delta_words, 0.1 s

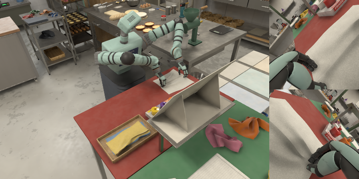R 150 977 1263, 0 100 0, 59 0 -81, 1, tips 13 34 103, 18 46 104, 3 49 104. L 328 976 1383, 0 100 0, -59 0 81, 41, tips 12 -12 105, 18 -66 106, 3 -66 105. Base. Camera 1828, -4 62 78, 100 7 0

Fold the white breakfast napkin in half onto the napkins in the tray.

R down 2 tipaway 0 close 1t501506498i500497498m500498500 L down 4 tipaway 0 close 18t500492500i500508500m500507500 B500500500
